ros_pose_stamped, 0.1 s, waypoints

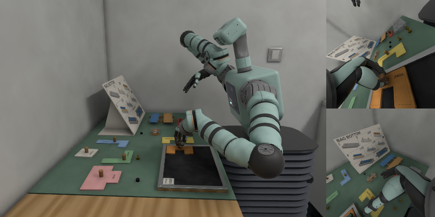R 333 -5 251, 52 50 -70, 39 -86 -33, 81, tips 13 -10 103, 18 89 104, 3 90 105. L 381 161 32, 11 -19 -97, -43 87 -22, 7, tips 12 -31 104, 20 -51 105, 6 -49 105. Base. Camera 407 1083 433, 5 -97 -25, -100 -5 0
right_pose: {position: {x: 0.3333, y: -0.0046, z: 0.2507}, orientation: {x: -0.911, y: -0.133, z: -0.317, w: 0.227}}
right_gripper: {position: 0.0806}
right_thumb: {thumb_x: 0.0126, thumb_y: -0.0103, thumb_z: 0.1033}
right_index: {index_x: 0.0178, index_y: 0.0890, index_z: 0.1043}
right_middle: {middle_x: 0.0034, middle_y: 0.0896, middle_z: 0.1053}
left_pose: {position: {x: 0.3812, y: 0.1607, z: 0.0315}, orientation: {x: -0.227, y: 0.967, z: -0.108, w: 0.034}}
left_gripper: {position: 0.0068}
left_thumb: {thumb_x: 0.0125, thumb_y: -0.0308, thumb_z: 0.1042}
left_index: {index_x: 0.0204, index_y: -0.0510, index_z: 0.1048}
left_middle: {middle_x: 0.0055, middle_y: -0.0493, middle_z: 0.1047}
base: {forward: 0.0000, left: 0.0000, turn_left: 0.000}

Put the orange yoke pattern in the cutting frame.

right_pose: {position: {x: 0.3336, y: -0.0043, z: 0.2506}, orientation: {x: -0.911, y: -0.133, z: -0.318, w: 0.227}}
left_pose: {position: {x: 0.3848, y: 0.1584, z: 0.0319}, orientation: {x: -0.226, y: 0.967, z: -0.109, w: 0.038}}
left_gripper: {position: 0.0093}
left_thumb: {thumb_x: 0.0120, thumb_y: -0.0291, thumb_z: 0.1044}
left_index: {index_x: 0.0205, index_y: -0.0523, index_z: 0.1050}
left_middle: {middle_x: 0.0055, middle_y: -0.0510, middle_z: 0.1047}
base: {forward: 0.0000, left: 0.0002, turn_left: 0.000}
